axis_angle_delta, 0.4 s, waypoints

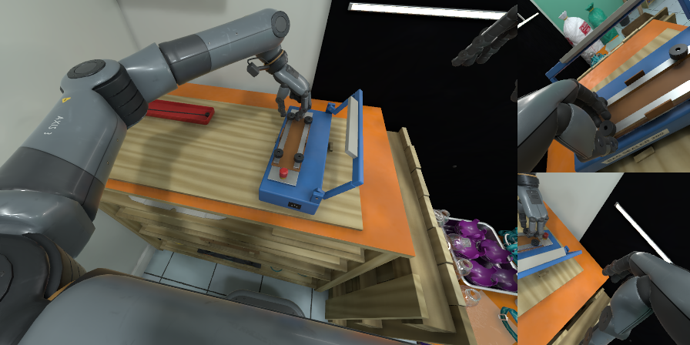R 523 -303 320, 0 0 -100, 97 26 0, 96, tips 17 -13 122, 29 106 123, 6 107 125, -18 107 121. L 638 17 112, 0 1 -100, 3 100 1, 27, tips 17 -25 124, 26 -69 125, 6 -68 125, -13 -41 59. Base. Camera 124 15 482, 59 12 -80, 19 -98 0

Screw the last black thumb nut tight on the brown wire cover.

right position: -0.1 -0.1 0.0; rotation: -0.71 -0.68 -0.19 0.1; thumb: 0.0 0.0 0.0; index: 0.0 0.0 0.0; middle: 0.0 0.0 0.0; ring: 0.0 0.0 0.0
left position: -0.2 -0.1 0.0; rotation: -0.01 0.00 1.00 41.8; gripper: 2.8; thumb: 0.0 0.1 0.0; index: 0.0 0.1 0.0; middle: 0.0 0.0 0.0; ring: 0.0 0.1 0.7
base: 0.0 0.0 0.0
